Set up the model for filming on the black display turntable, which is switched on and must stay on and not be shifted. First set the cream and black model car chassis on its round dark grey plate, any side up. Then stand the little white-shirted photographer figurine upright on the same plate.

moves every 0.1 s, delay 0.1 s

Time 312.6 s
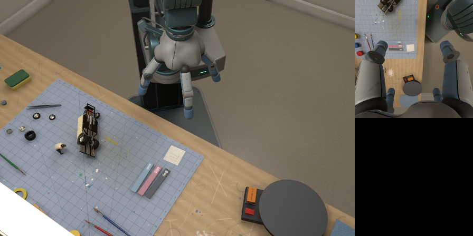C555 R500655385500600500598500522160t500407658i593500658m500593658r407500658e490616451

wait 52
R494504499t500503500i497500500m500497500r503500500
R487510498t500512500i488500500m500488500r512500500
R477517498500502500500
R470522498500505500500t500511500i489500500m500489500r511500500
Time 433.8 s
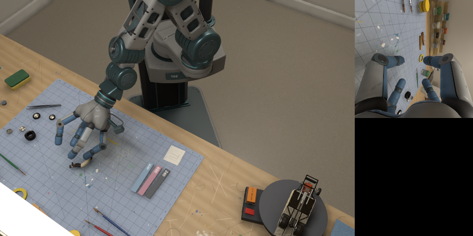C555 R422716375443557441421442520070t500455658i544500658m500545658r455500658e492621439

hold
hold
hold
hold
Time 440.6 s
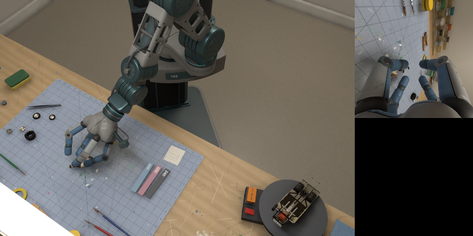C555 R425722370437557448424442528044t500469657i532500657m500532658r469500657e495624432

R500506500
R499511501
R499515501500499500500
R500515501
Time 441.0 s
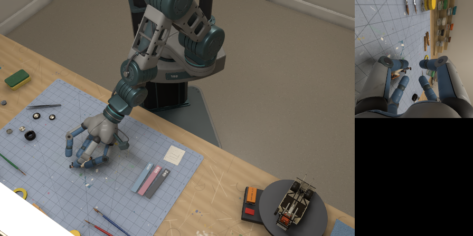C555 R425726371437557448424442528044t500469657i532500657m500532658r469500657e493626430

R500513500
R501509500
R500505500
hold
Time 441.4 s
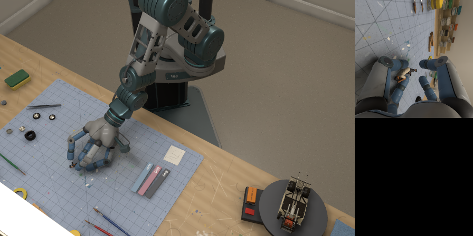C555 R425730371437557447423442528044t500469657i532500657m500532658r469500657e490628427

hold
hold
hold
R500501500t500510500i491500500m500489500r510500500
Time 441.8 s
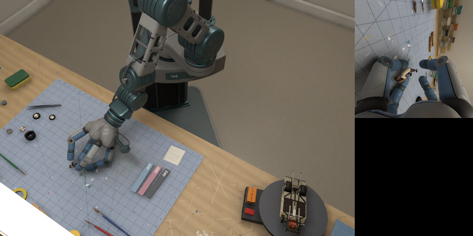C555 R425730371437557447423442528044t500469657i532500657m500532658r469500657e490628427

Rt500512500i489500500m500488500r511500500
R500502500t500512500i489500500m500488500r511500500
R500502500t500505500i490500500m500494500r505500500
Rt500505500i496500500m500495500r505500500
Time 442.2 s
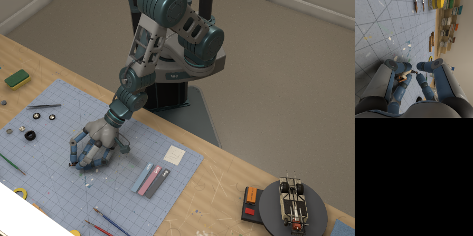C555 R425731371437557447423442528020t500480658i520500657m500520658r479500657e490629427

R500501500t500499500i496500500r499500500
Rt500503499i498500499m500496498r504500498
Rt500503498m500496498r505500498
Rt500505498i497500498m500496498r506500498
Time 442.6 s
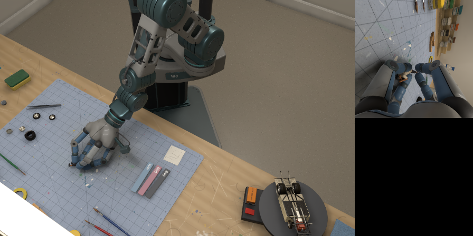C555 R425731371437558447423442528015t500481658i517500657m500516657r480500657e490629427

Ri498500499
hold
hold
R500497500
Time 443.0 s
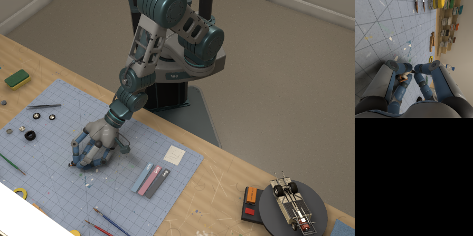C555 R425731371437558447423442528012t500482657i515500656m500513656r480500657e490629427

R500493500
R500488500
R500484500
R500482500
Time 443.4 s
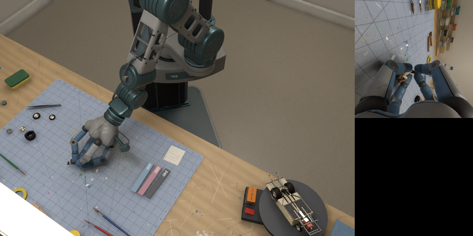C555 R425726371437557447423442528012t500482657i515500656m500513656r480500658e492626429

R500481500
R500482500
R500486500
R500492500
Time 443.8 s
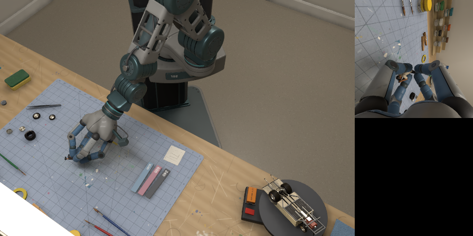C555 R425719371437557447423442528012t500482657i515500656m500513656r480500658e496624433

hold
hold
hold
hold
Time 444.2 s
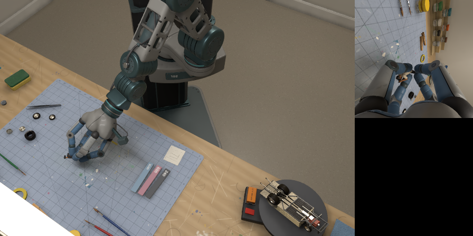C555 R425718371437558447423442528012t500482657i515500656m500513656r480500658e497623434

hold
hold
hold
hold
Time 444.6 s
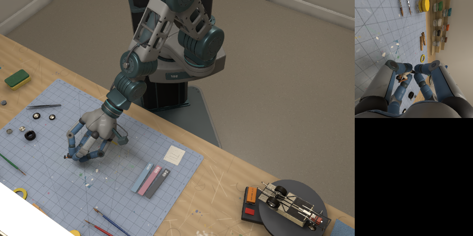C555 R425718371437557447423442528012t500482657i515500656m500513656r480500658e497623434

hold
hold
hold
Rt500502499r506501498
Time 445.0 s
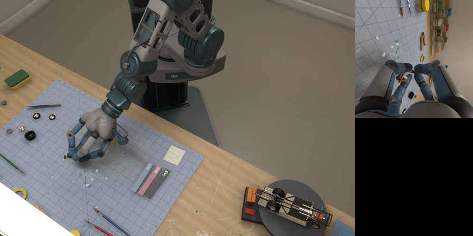C555 R425718371437558447423442528012t500482657i515500656m500513656r480500658e497623434

hold
Rr506501497
hold
hold
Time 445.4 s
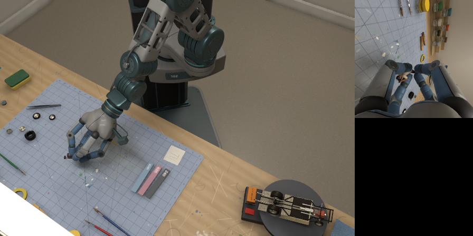C555 R425718371437557447423442528013t500481657i515500656m500513656r480500657e497623434

hold
hold
hold
hold
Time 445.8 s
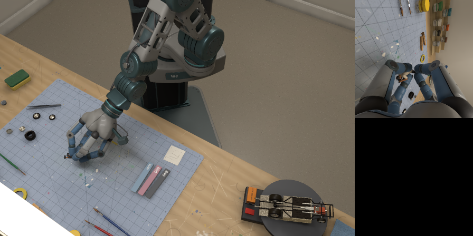C555 R425718371437557447423442528013t500481657i515500656m500513656r480500657e497623434

hold
hold
hold
hold
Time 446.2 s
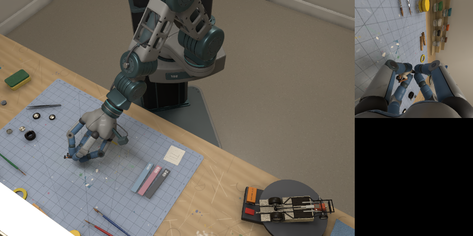C555 R425718371437557447423442528013t500481657i515500656m500513656r480500657e497623434

hold
hold
hold
hold
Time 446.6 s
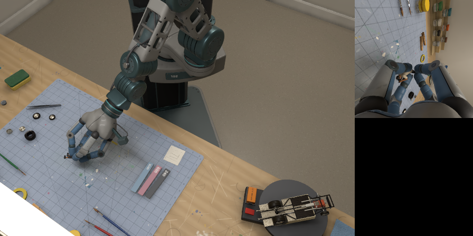C555 R425718371437557447423442528013t500481657i515500656m500513656r480500657e497623434

hold
hold
hold
hold
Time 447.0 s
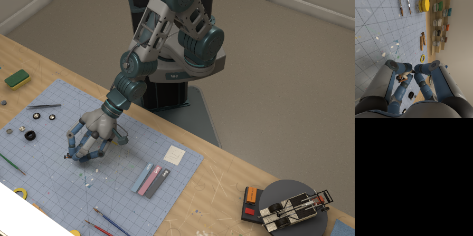C555 R425718371437557447423442528013t500481657i515500656m500513656r480500657e497623434

hold
hold
hold
hold
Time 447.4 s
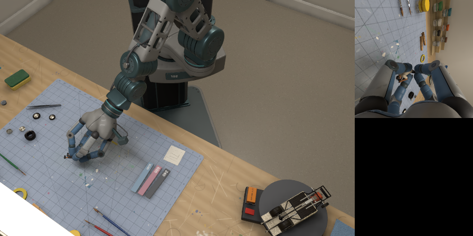C555 R425718371437557447423442528013t500481657i515500656m500513656r480500657e497623434

hold
hold
hold
hold
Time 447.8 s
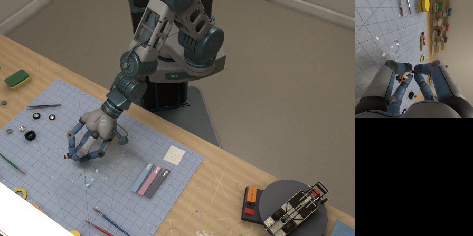C555 R425718371437557447423442528013t500481657i515500656m500513656r480500657e497623434

hold
hold
hold
hold
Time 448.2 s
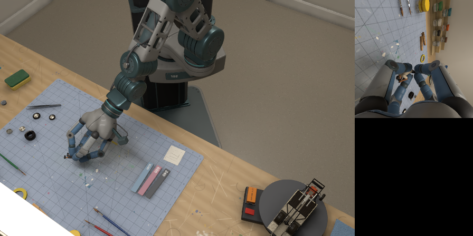C555 R425718371437557447423442528013t500481657i515500656m500513656r480500657e497623434

hold
hold
hold
R496499501495503492500
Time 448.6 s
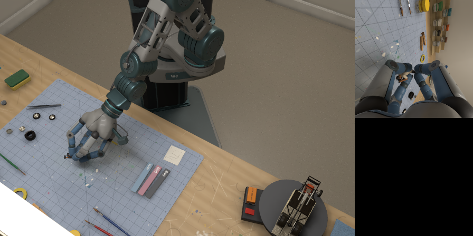C555 R425718371437557447423442528013t500481657i515500656m500513656r480500657e497623434

R493499503491507484500
R491498504489509480500
R493498503488510478500
R494498502487510477500
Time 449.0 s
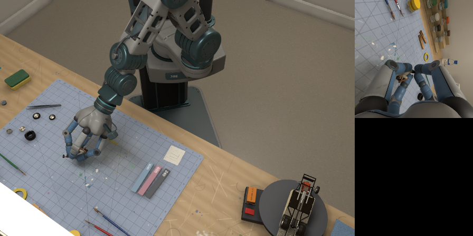C555 R423718372446564446416465542013t500481657i515500656m500513656r481500657e494621436

R493499503487510477500
R493499503487510477500
R494500503486510477500
R494500503486510477500e479505505
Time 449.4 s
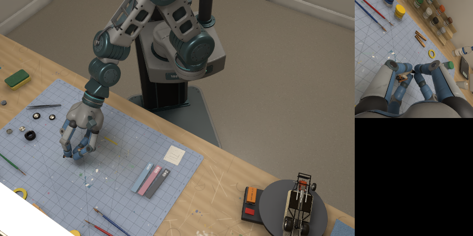C555 R420718373461569439420508560013t500481657i515500656m500513656r481500657e486621439

R493501503487509477500
R493501503487509477500
R493502504487510477500
R494504503487510477500
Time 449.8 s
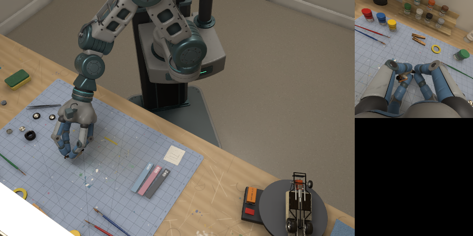C555 R418718374475568431439544565013t500481657i515500656m500513656r481500657e475623441

R495504502487510477500
R496505502486510477500
R496506503487509478500
R497511502491507484500
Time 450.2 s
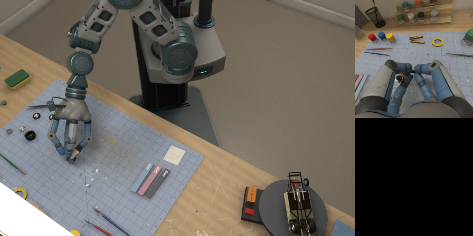C555 R416720375486560421468572561013t500481657i515500656m500513656r481500657e461627444

R498515501495504491500
R500515500497501496500
R500512501
hold
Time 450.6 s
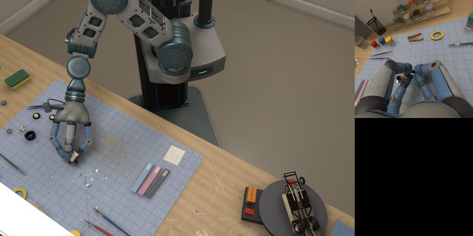C555 R416726375489557419477578558013t500481657i515500656m500513656r481500657e454632445

R501502500
hold
hold
hold
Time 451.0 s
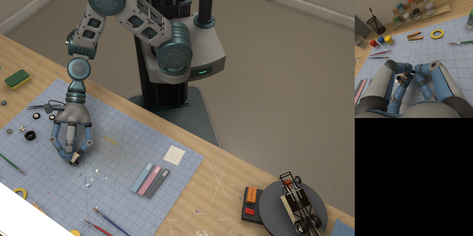C555 R416726375489557419477578558013t500481657i515500656m500513656r481500657e453632445

Rt500504499r504500499
hold
hold
hold
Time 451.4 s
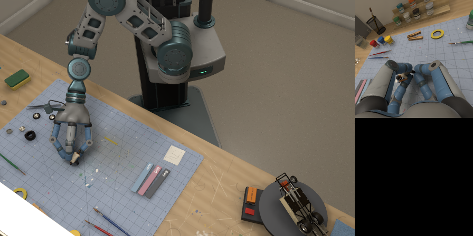C555 R416726375489557419477578558012t500482658i515500656m500513656r480500657e453632445

hold
hold
hold
hold
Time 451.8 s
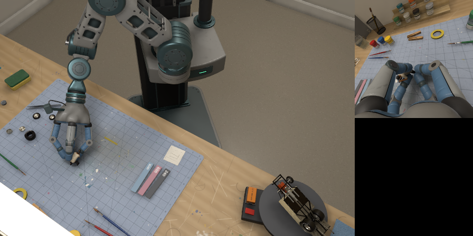C555 R416726375488557419477578558012t500482658i515500656m500513656r480500658e453632445

hold
hold
hold
hold
